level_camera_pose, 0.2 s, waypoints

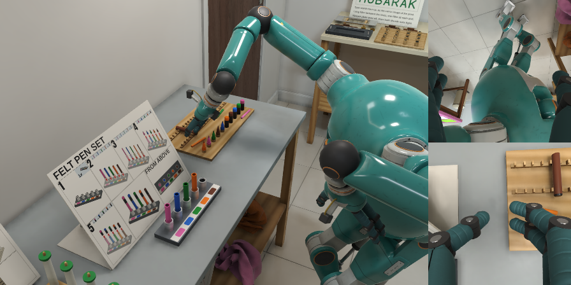R -80 766 1206, -46 86 22, 44 0 90, 24, tips 0 -21 145, 12 20 147, -12 20 146. L 304 677 694, 31 91 28, -68 1 73, 126, tips 0 75 145, 12 -74 147, -12 -74 147. Base. Camera 888, 0 56 83, 100 0 0
R480691552454586522544500590024t500500500i500500500m500500500 L576669424531591528432501573126t500500500i500500500m500500500 B500500500

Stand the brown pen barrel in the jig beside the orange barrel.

R475698577489599505543500590024t500501500m500501500 B499500500
